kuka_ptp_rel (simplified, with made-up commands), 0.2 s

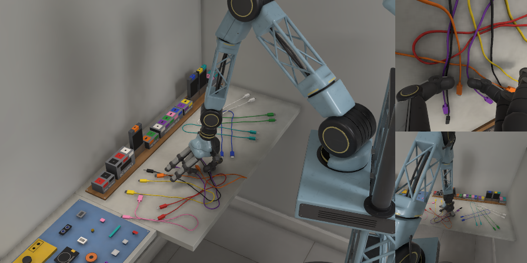R joints 27 46 11 126 -33 2 -25, 574 -132 829, 15 7 -99, 78 61 16, 25, tips 0 -25 157, 30 124 157, 0 23 160, -30 124 158. Torso joints 593. Base. Camera 116 1435 2290, 22 -76 -61, -96 -27 -2

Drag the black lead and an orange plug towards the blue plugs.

PTP_REL {A1 -0.02, A2 0.03, A3 -0.05, A4 0.02, A5 -0.01, A6 -0.06, A7 -0.01}
GRIP(26.9)
